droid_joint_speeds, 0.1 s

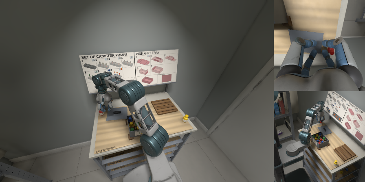R joints -2 -31 28 75 -13 77 0, 575 269 149, -4 3 -100, 70 72 -1, 31, tips 0 -25 158, 25 0 157, 0 25 157, -25 0 158. Torso joints 577. Base. Camera 25 144 704, 78 -18 -60, -22 -97 0

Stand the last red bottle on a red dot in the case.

[-0.53, 0.52, 0.83, -1.25, 0.15, 0.43, -0.13, 0.81, 0.000, 0.000, 0.000, 0.000, 0.000, 0.000, 0.000, 0.000, 0.000, 0.000, 0.000, 0.000, 0.000, 0.000, 0.000, 0.00]
